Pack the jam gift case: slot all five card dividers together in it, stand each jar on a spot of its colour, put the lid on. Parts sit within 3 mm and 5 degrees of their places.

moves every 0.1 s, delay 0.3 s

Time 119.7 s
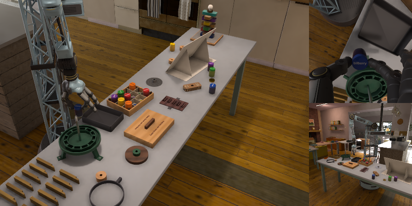C536 R402753601505600499599495487037t500468675i530601673m500527677r470601674e391570590

R553502535500528500500e539509508
R553503535500528500500
R553503534500528500500i500498500r500497501
R553503534500528499500e536513511
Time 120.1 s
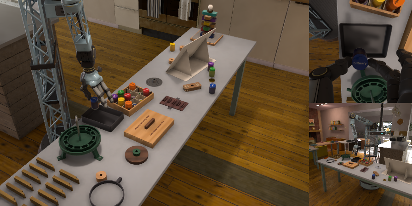C536 R423751615504600498586495448037t500468675i530597676m500527677r470598675e407568594

R554503534500528499500e532515510
R553503535500528500500e531516510
R553503535500528500500e532518512
R551505533500526499500e530520512
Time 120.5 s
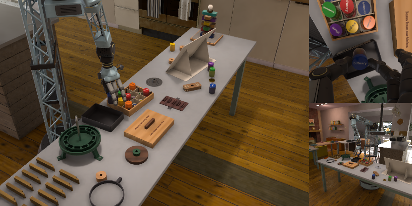C536 R445753629503600496558495419037t500468675i530594676m500527677r470595676e423573599

R545510530500520499500e528523511
R536514524500513499500e524524509
R524516516500506500500e518522506
R514514508e509519502
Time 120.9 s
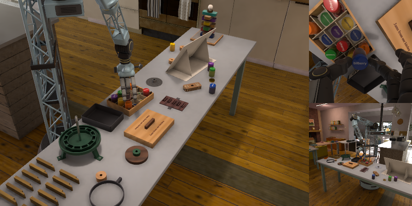C536 R466755643501600495523495403037t500468675i530594676m500527677r470595676e437580604

R505508503500500499500e503510500
Re500502499
hold
hold
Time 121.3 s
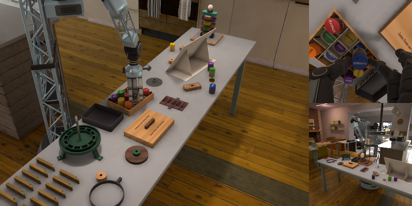C536 R475761649500600495515495401037t500468675i530594676m500527677r470595676e445589607

R499508499
R498516498501500501500e500516497
R498525498e500527496
R499529499e502529497
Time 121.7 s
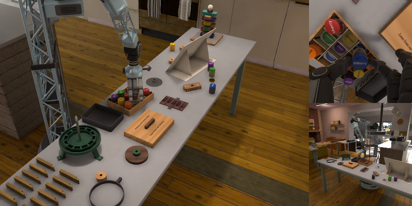C536 R475761649501600495515495401037t500468675i530594676m500527677r470595676e445590607

R499525500e502526498
R500516501
R500507500
R500502500
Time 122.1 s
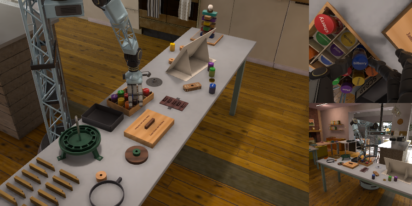C536 R474772649500600496515496401037t500468675i530594676m500527677r470595676e446599606

hold
hold
Rt500506499m500492498
R500500500500498500500t500502500m500497500
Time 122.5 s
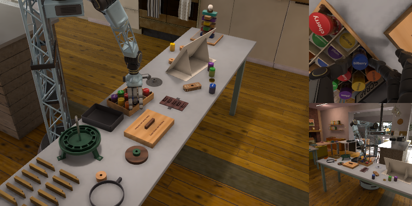C536 R474775649500600496515496401037t500468675i530594676m500527677r470595676e446603606

Rt500499500m500501500
hold
Rt500499500m500501500
R500499500t500499500m500501500
R500493500500501500500t500497500i500502499m500504500r500502499
